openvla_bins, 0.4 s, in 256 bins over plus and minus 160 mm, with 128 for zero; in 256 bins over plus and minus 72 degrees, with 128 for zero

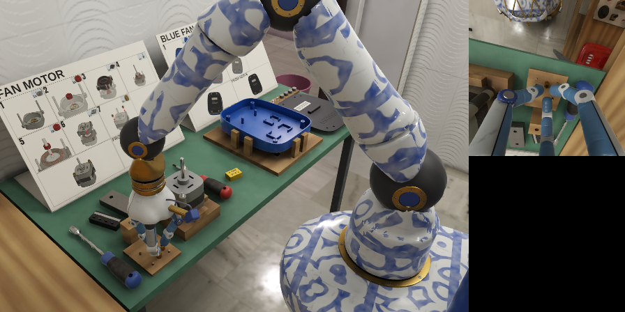R -156 175 839, -1 81 58, -84 30 -44, 12, tips 0 -14 146, 12 7 145, -12 8 145. Base. Camera 682, 1 -81 -58

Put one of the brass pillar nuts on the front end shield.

129 133 130 128 128 128 28 128 128 128 128 128 128 128 128 128 128 128 128
